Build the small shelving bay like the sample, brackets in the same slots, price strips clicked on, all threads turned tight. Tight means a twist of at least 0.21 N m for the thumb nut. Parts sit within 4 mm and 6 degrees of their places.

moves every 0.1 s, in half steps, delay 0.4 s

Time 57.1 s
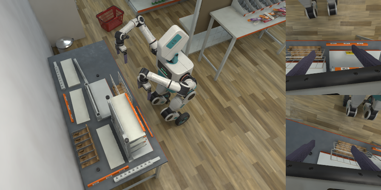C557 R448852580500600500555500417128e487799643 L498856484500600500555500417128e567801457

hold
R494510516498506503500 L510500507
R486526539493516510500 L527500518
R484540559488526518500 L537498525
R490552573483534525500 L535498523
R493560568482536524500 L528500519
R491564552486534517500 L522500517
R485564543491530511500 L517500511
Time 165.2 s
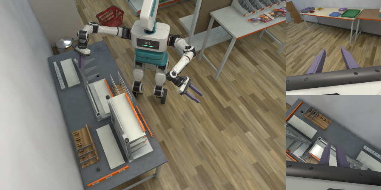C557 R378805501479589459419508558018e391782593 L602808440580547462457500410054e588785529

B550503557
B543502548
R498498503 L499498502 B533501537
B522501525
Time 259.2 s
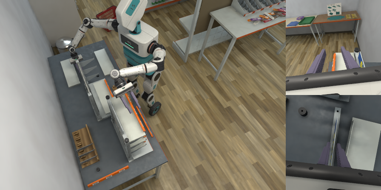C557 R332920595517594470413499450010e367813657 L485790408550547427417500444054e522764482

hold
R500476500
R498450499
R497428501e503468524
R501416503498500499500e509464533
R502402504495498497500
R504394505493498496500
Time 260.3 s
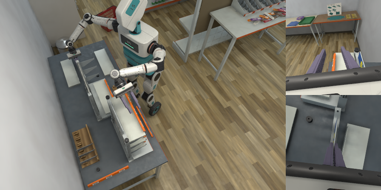C557 R332900595517593468413499450004e369805665 L485790408550547427417500444054e522765482

R516390498486494493500
R521390495487494491500
R524392490487496491500
R529394486487496494500
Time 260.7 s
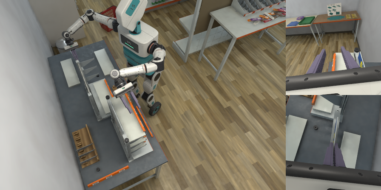C557 R334876597522590462414499448004e373802672 L485790408550547427417500444054e522765482

R534396482487496494500
R538398475488496492500
R544404467490496493500
R547408459493498496500
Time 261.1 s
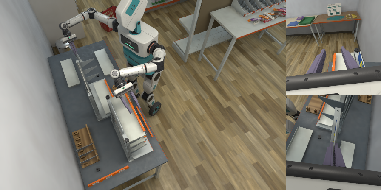C557 R338852596529584453416498446004e376800676 L485790408550547427417500444054e522765482

R551414452495498497500
R556420446e488476475
R557428440497500498500
R556434434498502499500
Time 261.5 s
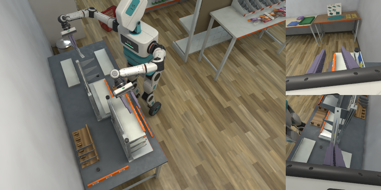C557 R347830590534578447418497444004e376799676 L485790408550547427417500444054e522765482

R557442430503502499500
R556448427503504502500
R557456423505504503500
R556460420507504504500e484452434
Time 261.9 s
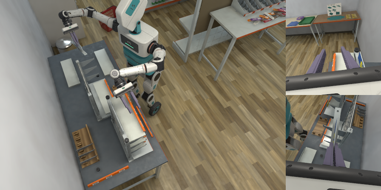C557 R358812579535576446418497443004e373794671 L485790408550547427417500444054e522764482

R554466416509504504500e488448425
R552470412509506504500e494446416
R549478410508506506500
R545484408510506507500
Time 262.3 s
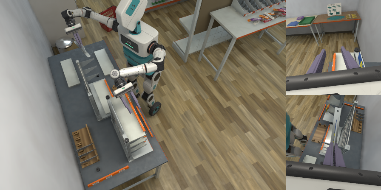C557 R371801562533578447416498445004e368787659 L485790408550547427417500444054e522764482

R542492405513508506500
R538498405512508508500
R530506402512506508500
R521516401513508509500e542468391
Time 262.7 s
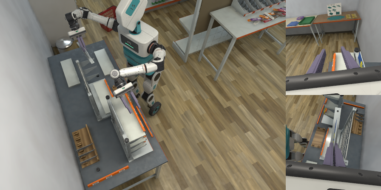C557 R383795543528583453414499449004e366775640 L485790408550547427417500444054e522764482

R507532404512508508500e543482396
R494544409510506507500e541500407
R479554428508504506500
R466558446504504505500
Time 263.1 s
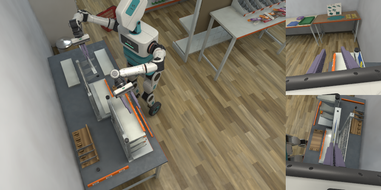C557 R391794522521589460412500453004e371766616 L485790408550547427417500444054e522764482

R466548468
R472534484502500501500
R486516493
R494506498
